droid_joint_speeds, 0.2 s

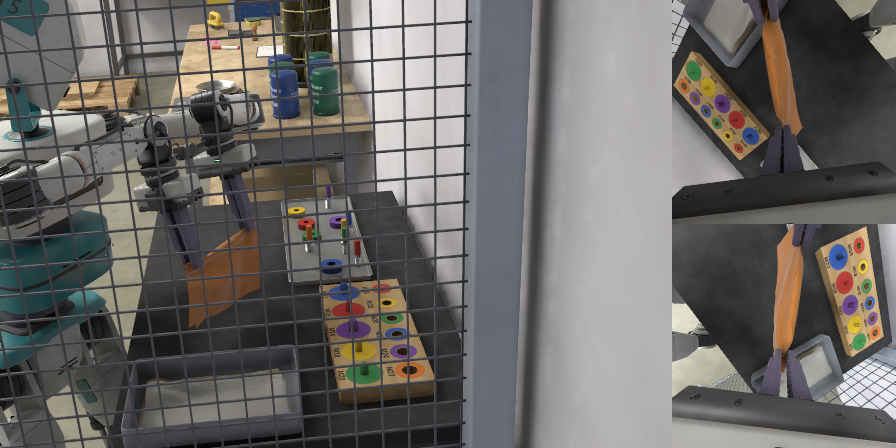R joints 108 12 -88 102 93 -92 1, 426 15 1040, 27 0 -96, 96 -1 27, 10. L joints 93 51 -70 122 89 -103 -20, 427 202 1040, 26 0 -97, -97 0 -26, 2. Torso joints 351. Base. Camera 1399 -1167 1756, -45 80 -40, 88 47 -5

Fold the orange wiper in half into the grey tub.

[0.28, -0.24, -0.09, -0.12, 0.06, -0.09, 0.67, 0.96, 0.09, 0.15, 0.00, -0.17, -0.11, 0.29, -0.90, 0.99, 0.001, 0.000, 0.000, 0.00]
